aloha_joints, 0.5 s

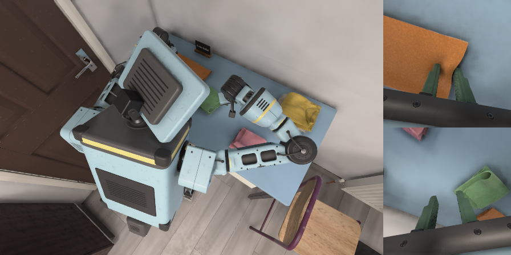R joints 139 71 -81 135 97 -96 38, 404 -294 978, 28 0 -96, -43 90 -12, 34. L joints 110 11 -58 46 66 -94 11, 696 141 836, 6 -14 -99, 32 94 -11, 25. Torso joints 323. Base. Camera -52 -324 1746, 34 21 -92, 30 -95 -10
[1.917, 0.197, -1.021, 0.805, 1.149, -1.644, 0.188, 0.23, 2.428, 1.241, -1.418, 2.365, 1.688, -1.682, 0.672, 0.31, 0.323, 0.000, 0.000, 0.000]

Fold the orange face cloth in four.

[1.910, 0.188, -1.021, 0.805, 1.148, -1.639, 0.195, 0.14, 2.428, 1.239, -1.419, 2.362, 1.687, -1.682, 0.671, 0.31, 0.323, 0.000, 0.000, 0.000]
